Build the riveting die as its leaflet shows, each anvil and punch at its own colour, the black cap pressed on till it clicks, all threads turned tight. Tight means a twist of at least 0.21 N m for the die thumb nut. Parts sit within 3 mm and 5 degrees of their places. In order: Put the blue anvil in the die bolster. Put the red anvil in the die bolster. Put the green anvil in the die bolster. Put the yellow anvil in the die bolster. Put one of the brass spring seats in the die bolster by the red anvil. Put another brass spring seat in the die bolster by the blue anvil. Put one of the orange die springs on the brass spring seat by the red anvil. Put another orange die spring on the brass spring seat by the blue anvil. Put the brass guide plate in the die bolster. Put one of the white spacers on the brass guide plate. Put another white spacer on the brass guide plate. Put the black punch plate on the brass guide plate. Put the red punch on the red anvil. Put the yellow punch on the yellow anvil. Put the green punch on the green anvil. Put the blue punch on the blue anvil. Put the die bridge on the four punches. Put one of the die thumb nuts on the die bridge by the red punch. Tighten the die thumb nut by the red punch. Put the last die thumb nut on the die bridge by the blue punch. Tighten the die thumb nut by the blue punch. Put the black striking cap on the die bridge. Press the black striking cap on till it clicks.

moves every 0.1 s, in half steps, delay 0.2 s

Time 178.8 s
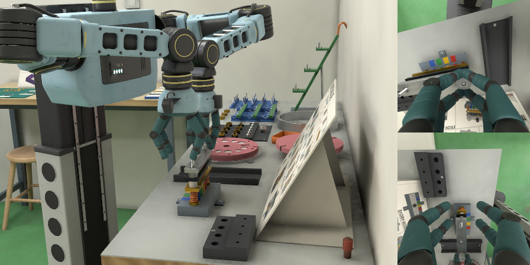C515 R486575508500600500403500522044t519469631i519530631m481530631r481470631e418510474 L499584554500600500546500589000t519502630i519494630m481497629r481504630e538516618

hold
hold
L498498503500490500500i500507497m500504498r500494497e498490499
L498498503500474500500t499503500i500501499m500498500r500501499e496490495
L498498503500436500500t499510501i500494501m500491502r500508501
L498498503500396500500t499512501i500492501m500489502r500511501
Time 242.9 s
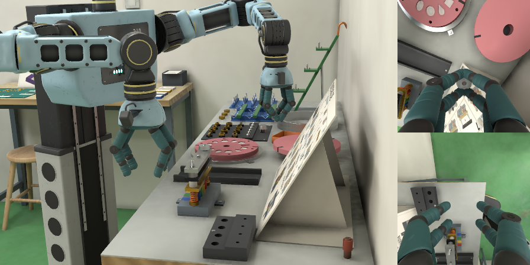C515 R470574483500600500403500522044t519469631i519530631m481530631r481470631e393516475 L545575584501600501597499524000t519503630i519497631m481496631r481506631e538505657

L388496377499464502500e496474358
L388500377497464501500
L388504377496464502500t499496498i500507497m500507497r500493497
R499498502 L388506377496464502500m500506497
L388510377496462502500
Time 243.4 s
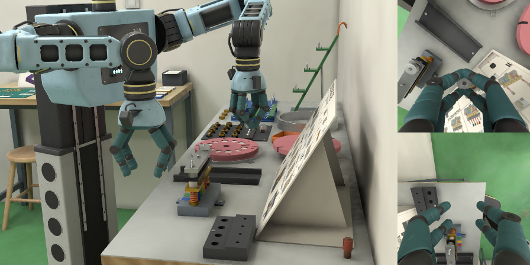C515 R470575483500600500403500522044t519469631i519530631m481530631r481470631e393516475 L523574559501600501588499547000t520503631i519497631m481496630r481505630e537500629

L388512380497464501500m500507497
L395512387497466501500i500508496r500492497
L405512398497472501500
L420508415497478501500
L435506435496486502500r500493497
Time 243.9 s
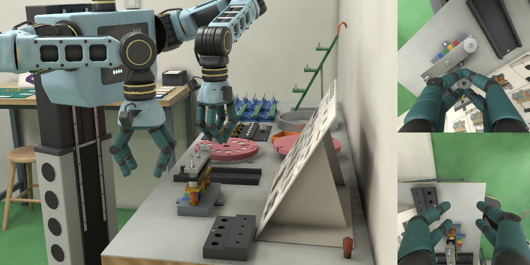C515 R469575482500600500403500522044t519469631i519530631m481530631r481470631e393516475 L503576535501600501574498567000t519503630i519497631m481496631r481506631e526502602

L453506454i500507497
L470508470
hold
L490504493t499497498i500506497m500506497r500494497
Lt499498499i500504498m500504498r500496498
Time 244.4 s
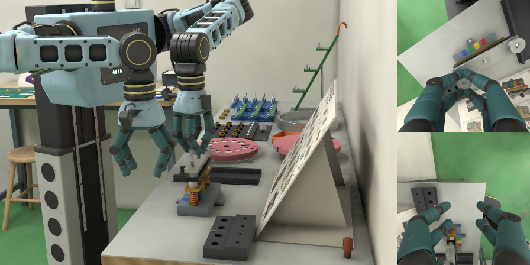C515 R469574483500600500403500522044t519469631i519530631m481530631r481470631e394516475 L492578523500600501568500573000t519503630i519497631m481496631r481505631e519505592

Lt499497499i500505498m500505498r500495498
Li500506497m500506497r500493497
Lr500494497
Li500505498m500505498r500495498
hold
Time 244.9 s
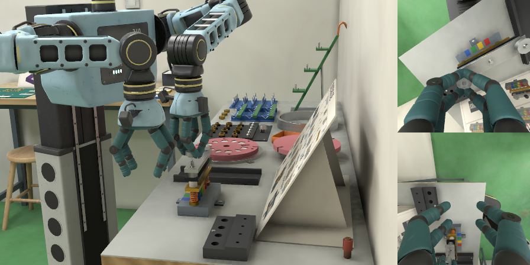C515 R469574483500600500403500522044t519469631i519530631m481530631r481470631e394516475 L491579522500600500568500573000t519503631i519497631m481496631r481506631e519505592

hold
hold
L501500506
hold
hold
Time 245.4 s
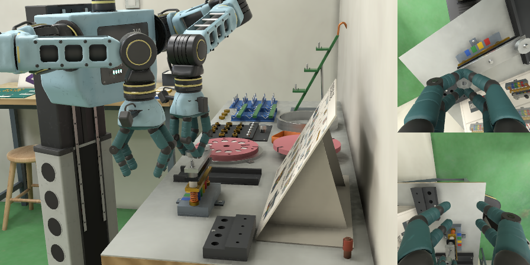C515 R469574483500600500403500522044t519469631i519530631m481530631r481470631e394516475 L491579522500600500568500573000t519503631i519497631m481495631r481506631e519505592

hold
L499498504
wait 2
L501502503
L501508503i500505497
L501512503r500494497
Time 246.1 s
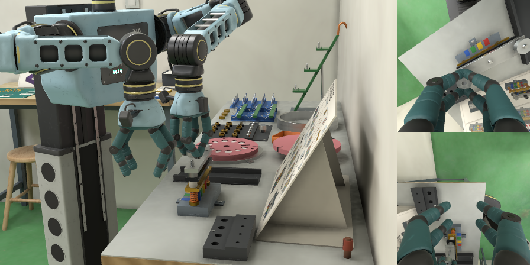C515 R469574483500600500403500522044t519469631i519530631m481530631r481470631e394516475 L492579523500600500568500573000t519503631i519497631m481495631r481506631e519505592

L499514502i500506497m500506497
L499516502m500507497r500493497
L499518502t499496498i500507497
L499516504
L499512504t499497498i500506497m500506497r500494497
